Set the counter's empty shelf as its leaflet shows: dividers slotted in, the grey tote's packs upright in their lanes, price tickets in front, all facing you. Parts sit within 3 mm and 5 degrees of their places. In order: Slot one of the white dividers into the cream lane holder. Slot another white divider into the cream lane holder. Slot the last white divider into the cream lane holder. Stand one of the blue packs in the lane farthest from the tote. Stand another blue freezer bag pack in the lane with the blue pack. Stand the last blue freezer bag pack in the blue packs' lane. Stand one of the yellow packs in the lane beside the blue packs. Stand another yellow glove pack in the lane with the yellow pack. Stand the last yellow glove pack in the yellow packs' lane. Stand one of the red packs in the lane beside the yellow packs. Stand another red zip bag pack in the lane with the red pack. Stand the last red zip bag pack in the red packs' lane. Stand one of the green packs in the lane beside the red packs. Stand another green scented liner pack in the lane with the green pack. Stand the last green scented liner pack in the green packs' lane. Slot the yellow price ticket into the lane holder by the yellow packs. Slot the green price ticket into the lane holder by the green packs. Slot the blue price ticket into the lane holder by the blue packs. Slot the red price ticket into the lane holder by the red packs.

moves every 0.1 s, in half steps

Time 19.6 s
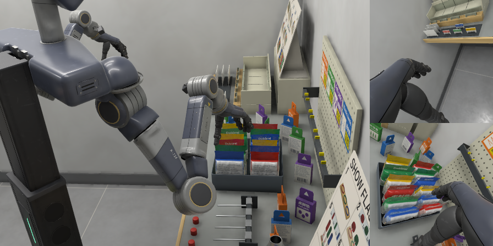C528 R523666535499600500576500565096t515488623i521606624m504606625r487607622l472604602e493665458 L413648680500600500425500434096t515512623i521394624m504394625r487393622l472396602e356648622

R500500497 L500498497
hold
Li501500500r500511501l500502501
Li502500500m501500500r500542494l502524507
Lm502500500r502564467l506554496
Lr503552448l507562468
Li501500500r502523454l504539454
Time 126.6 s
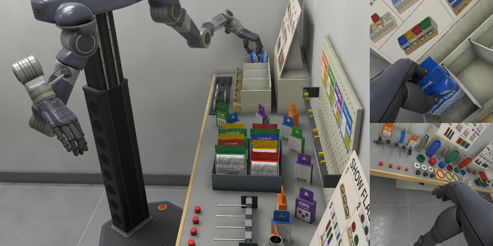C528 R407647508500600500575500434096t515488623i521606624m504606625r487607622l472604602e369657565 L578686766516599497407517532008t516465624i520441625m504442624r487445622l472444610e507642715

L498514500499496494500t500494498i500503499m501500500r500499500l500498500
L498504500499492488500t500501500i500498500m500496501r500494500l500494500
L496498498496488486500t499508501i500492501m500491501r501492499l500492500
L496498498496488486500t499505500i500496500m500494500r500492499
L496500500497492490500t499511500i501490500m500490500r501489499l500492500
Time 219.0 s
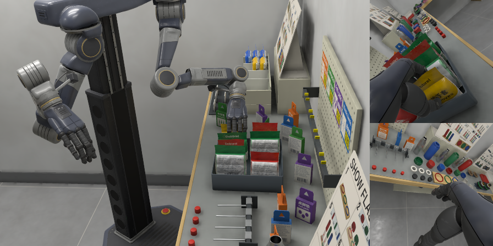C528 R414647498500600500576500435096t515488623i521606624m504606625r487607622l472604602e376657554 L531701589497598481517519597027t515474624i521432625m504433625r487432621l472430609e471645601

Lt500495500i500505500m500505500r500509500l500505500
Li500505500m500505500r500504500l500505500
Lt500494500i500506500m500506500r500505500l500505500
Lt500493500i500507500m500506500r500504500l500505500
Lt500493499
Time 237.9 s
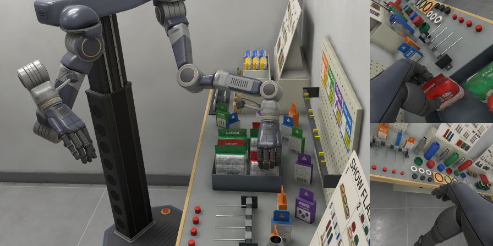C528 R414647498500600500576500435096t515488623i521606624m504606625r487607622l472604602e376657555 L551697537500600500525500597025t515473625i521433625m504433625r488433622l473431609e496644601

L500516502
L500504504
Lm500501500
Lt500495500i500504500m500505500r500504500l500504500
Lt500494500i500505500r500505500l500505500
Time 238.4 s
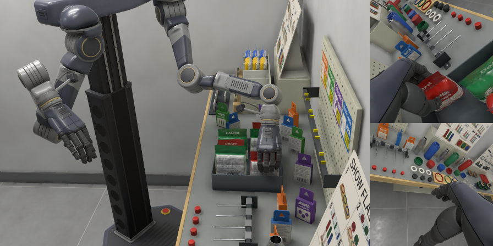C528 R414647498500600500576500435096t515488623i521606624m504606625r487607622l472604602e376657555 L551701537500600500525500597026t515474625i521433625m504434626r488433622l473431609e496644602

Lt500494500i500505500m500506500r500505500l500505500
Lt500493499i500506499m500506499r500505500l500505500
Lt500494499i500507499m500506499r500505500l500504500
Li500503499m500502499r500506500l500505500
Lt500489497i499504499m500502499l500504500
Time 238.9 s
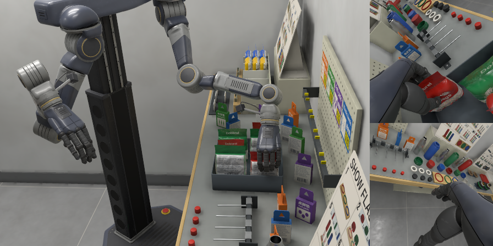C528 R414647498500600500576500435096t515488623i521606624m504606625r487607622l472604602e376657555 L551701537500600500525500597018t515472625i521438626m504439626r488441622l473439609e496644602

Lt501484496i499506498m501503498l500503500
L500496504t501484495m501504498
L500480504t501487496
L500460502
L500442502
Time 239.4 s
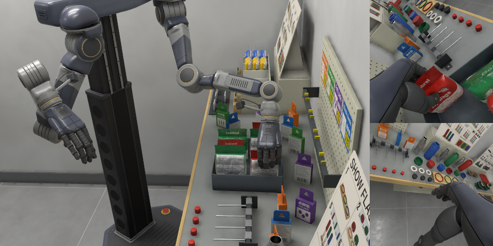C528 R415647498500600500576500435096t515488623i521606624m504606625r487607622l472604602e376657555 L551698537500600500525500597010t516464623i521438625m504439625r488443622l473442609e496643601

L498430502
L498418502
L500410502502500500500e502470476
L500404502506500499500e503460472
L498404502506500499500
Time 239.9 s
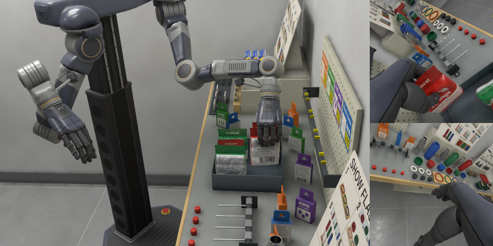C528 R414647498500600500576500435096t515488623i521606624m504606625r487607622l472604602e376657554 L551674537501600502525498597010t516464623i521439625m504440625r488443622l473442609e495637596

L498420502506500499500
L500442504
L500468504502500500500
hold
hold
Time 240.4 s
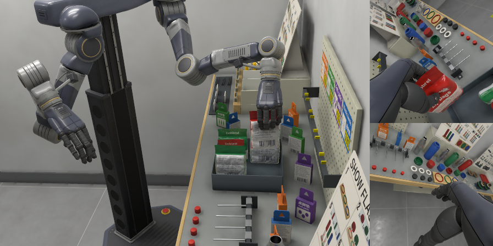C528 R414647498500600500576500435096t515488623i521606624m504606625r487607622l472604602e376657554 L551661537501600505525495597009t516464623i521439625m504440625r488443622l473442609e497632593

hold
L500498502
hold
hold
hold
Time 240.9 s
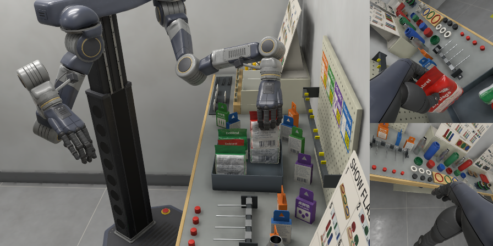C528 R414647498500600500576500435096t515488623i521606624m504606625r487607622l472604602e376657554 L551661537501600505525495597009t516464623i521439625m504440625r488443622l473442609e497632593

L503498530498494500500
L508498560498486500500
L512498585498480500500
L516498601498476500500e486532517
L516498607498476500500e488528517
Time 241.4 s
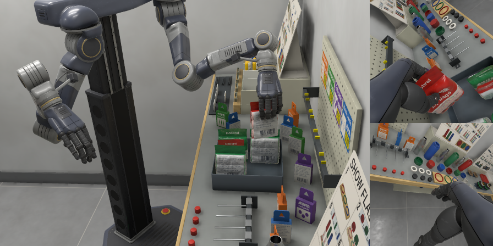C528 R414647498500600500576500435096t515488623i521606624m504606625r487607622l472604602e376657554 L554661554501600503511497599009t516464623i521439625m504440625r488443622l473442609e493639597

L516498605498476500500e496526520
L516498605500476502500e502524522
L516500607500474502500e506522520
L518500607498474500500e510520519
L518498607498476500500e516516519
